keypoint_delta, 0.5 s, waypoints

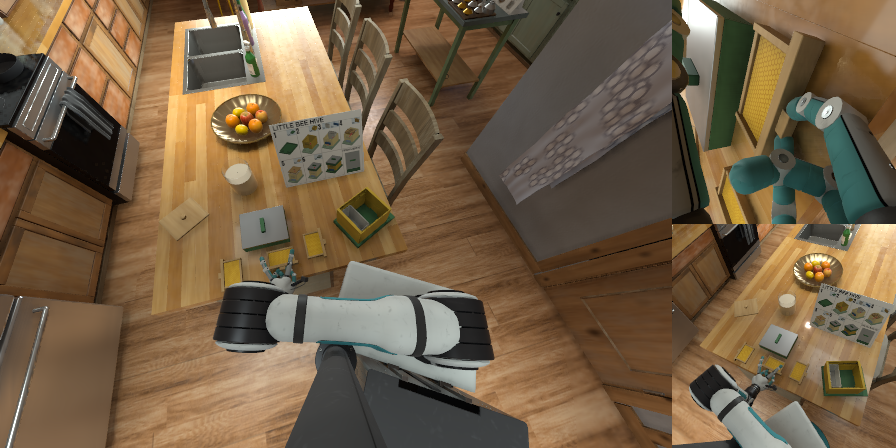R -224 944 224, -20 55 81, -46 68 -58, 81, tips 0 -107 138, 17 -6 149, -13 -17 93, -11 15 149, -97 -31 140. Base. Camera 967, 0 91 42, 100 0 0

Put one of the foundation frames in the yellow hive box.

R495412513539533481535504503t500501501i486508492m500500500r513490492l500500500 B500500500
